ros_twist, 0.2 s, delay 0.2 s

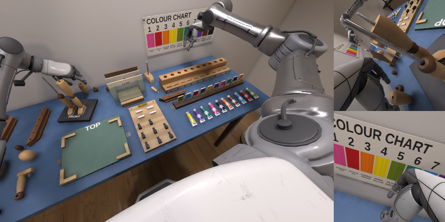R 740 -484 165, 6 34 -94, 99 -14 1, 19, tips 14 26 134, 16 76 136, 6 47 80, -11 44 71. L 776 147 94, 37 -12 -92, 27 96 -2, 34, tips 13 -16 134, 16 -86 135, 7 -47 80, -11 -43 71. Base. Head -27 52. Camera 123 -36 507, 54 -28 -79, -45 -89 0

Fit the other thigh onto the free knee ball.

right_twist: {linear: {x: 0.000, y: 0.000, z: 0.000}, angular: {x: 0.00, y: 0.00, z: 0.00}}
right_gripper: {position: 0.019}
right_thumb: {thumb_x: 0.000, thumb_y: 0.000, thumb_z: 0.000}
right_index: {index_x: 0.000, index_y: 0.000, index_z: 0.000}
right_middle: {middle_x: 0.000, middle_y: 0.000, middle_z: 0.000}
right_ring: {ring_x: 0.000, ring_y: 0.000, ring_z: 0.000}
left_twist: {linear: {x: 0.033, y: -0.013, z: -0.078}, angular: {x: 0.00, y: 0.00, z: 0.00}}
left_gripper: {position: 0.028}
left_thumb: {thumb_x: 0.004, thumb_y: -0.015, thumb_z: 0.000}
left_index: {index_x: 0.000, index_y: 0.018, index_z: 0.000}
left_middle: {middle_x: 0.000, middle_y: 0.000, middle_z: 0.000}
left_ring: {ring_x: 0.000, ring_y: 0.000, ring_z: 0.000}
cmd_vel: {linear: {x: 0.000, y: 0.000}, angular: {z: 0.00}}
head: {pan: 0.00, tilt: 0.00}
